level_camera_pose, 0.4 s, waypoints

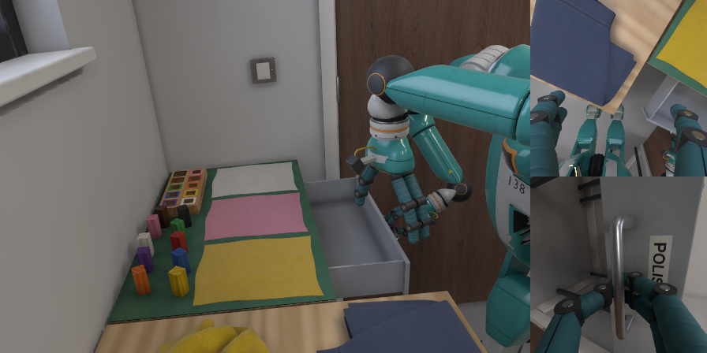R 305 710 1118, -89 46 -4, -46 -89 -3, 0, tips 0 -4 143, 12 0 143, -12 0 143. L 176 384 650, 0 100 0, -46 0 89, 126, tips 0 75 145, 12 -74 147, -12 -74 147. Base. Camera 1415, -4 41 91, 100 10 0
R576678529411546496454411497000t500500500i500500500m500500500 L544596412500600500454500589126t500500500i500500500m500500500 B500500500

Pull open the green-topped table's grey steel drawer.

R580677530412547496453412497000t500525483i500484490m500484490
